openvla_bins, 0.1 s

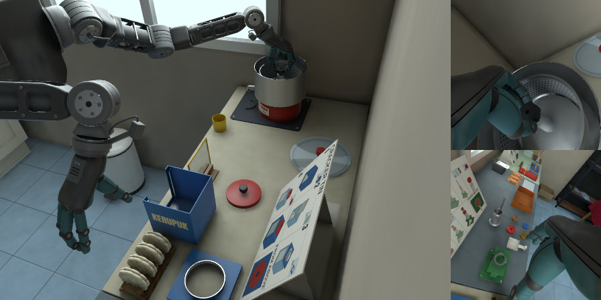R -220 131 667, 19 71 67, -52 66 -54, 96, tips 15 -12 123, 21 106 124, 4 106 125, -13 107 122. L 215 -319 1406, 7 74 66, -99 -5 16, 28, tips 15 -24 124, 24 -68 125, 6 -67 124, -10 -43 56. Camera 920, -7 -74 -67

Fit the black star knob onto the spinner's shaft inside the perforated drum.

128 128 128 128 128 128 255 128 128 128 128 128 128 128 128 128 128 128 128 128 128 128 129 145 143 35 127 128 127 128 128 128 128 128 128 128 128 128
